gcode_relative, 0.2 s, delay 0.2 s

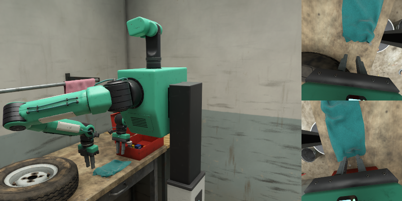R 395 -126 70, -1 13 -99, 100 4 0, 28. L 391 133 85, 0 -8 -100, -100 -1 0, 28. Base. Camera -548 971 656, 53 -83 -17, -84 -54 -2

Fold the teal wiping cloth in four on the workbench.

T1 G91 G1 X8.4 Y0.8 Z-7.6 A2.0 B-0.1 C-0.5 S28.0
T2 G91 G1 X4.5 Y-8.2 Z-9.7 A1.2 B0.7 C0.0 S27.6
